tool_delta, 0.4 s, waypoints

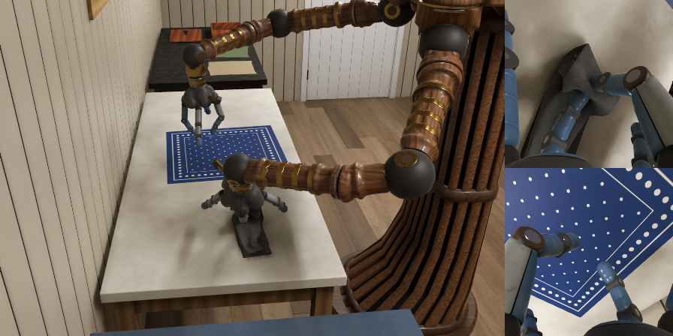R -179 771 1737, 9 100 0, -100 9 3, 40, tips 0 -29 179, 146 0 157, 0 30 179, -146 0 157. L -22 833 1309, 5 79 62, 6 -62 78, 7, tips 0 15 176, 124 0 174, 0 -12 174, -115 0 177. Base. Camera 1689, 0 47 88, 100 0 0

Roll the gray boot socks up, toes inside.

R500500500500500500501i500500500m500500500r500500500 L496527514476483517493t500498499i505500496m500503498r500500500 B500500500
